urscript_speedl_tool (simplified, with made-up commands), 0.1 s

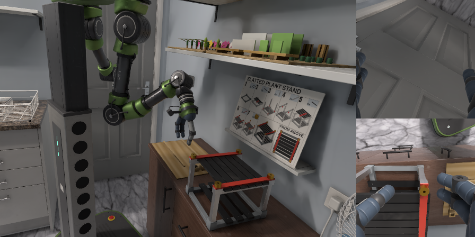R 58 369 856, 0 100 0, -43 0 90, 57, tips 0 -38 145, 12 37 146, -12 36 147. L -469 360 1947, 1 88 48, -74 33 -59, 126, tips 0 75 145, 12 -74 147, -12 -74 147. Base. Camera 1471, 3 32 95, 100 -8 0

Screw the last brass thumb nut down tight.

halt
